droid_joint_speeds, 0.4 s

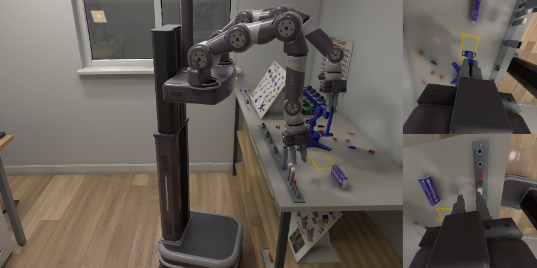R joints 7 61 1 115 -2 -9 67, 450 -236 117, 21 -2 -98, -93 -32 -19, 29. L joints -17 51 18 59 14 46 -67, 572 -7 251, 5 -19 -98, -97 -26 0, 9. Torso joints 864. Base. Camera 343 -1365 725, -22 88 -42, 97 24 -1

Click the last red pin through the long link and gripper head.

[0.22, 0.18, -0.07, -0.34, 0.28, 0.57, -0.45, 0.70, 0.00, 0.00, 0.00, 0.00, 0.00, 0.00, 0.01, 1.00, 0.000, 0.000, 0.000, 0.000]
